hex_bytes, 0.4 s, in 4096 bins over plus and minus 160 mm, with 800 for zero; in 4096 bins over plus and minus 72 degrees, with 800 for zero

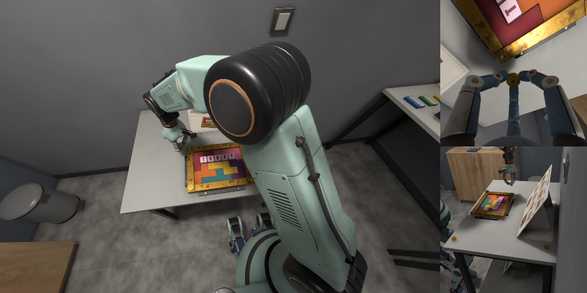R -182 553 356, -1 100 0, -80 -1 -60, 21, tips 0 -19 146, 16 9 146, -16 10 146. Base. Camera 656, 0 85 53, 100 0 0

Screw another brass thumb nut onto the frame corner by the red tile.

8556C38188048032CBF4A800800800800800800800800800800800800
